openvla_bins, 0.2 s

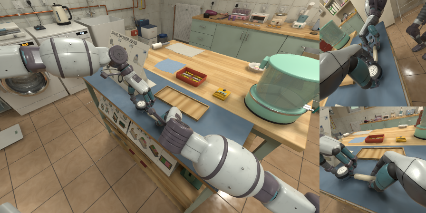R 6 64 638, -48 25 84, 66 -52 54, 7, tips 22 37 153, 24 74 154, 9 55 79. L -97 -16 689, 1 71 71, -90 -30 31, 58, tips 23 -18 153, 34 -97 154, 9 -96 155. Base. Head 24 44. Camera 514, 0 -71 -70

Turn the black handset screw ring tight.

128 128 128 128 128 128 0 128 128 128 128 128 128 128 128 128 128 128 128 128 188 186 92 127 127 128 128 128 128 128 128 128 128 128 128 128 128
